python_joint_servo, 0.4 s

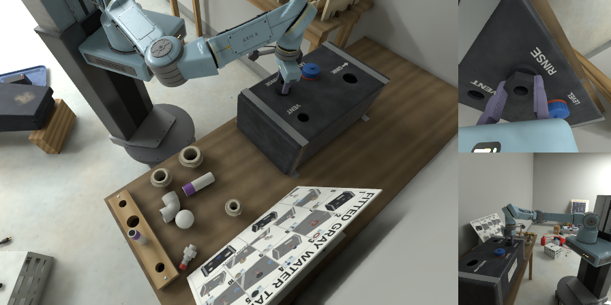R joints 39 92 104 81 134 -131 -124, 659 -47 197, 0 0 -100, -54 84 0, 43. Torso joints 527. Camera 733 -648 729, -20 47 -86, 93 37 -1
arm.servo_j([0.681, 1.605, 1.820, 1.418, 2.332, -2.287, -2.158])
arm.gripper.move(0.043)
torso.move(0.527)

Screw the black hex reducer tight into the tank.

arm.servo_j([0.652, 1.500, 1.680, 1.326, 2.323, -2.085, -1.543])
arm.gripper.move(0.038)
torso.move(0.525)
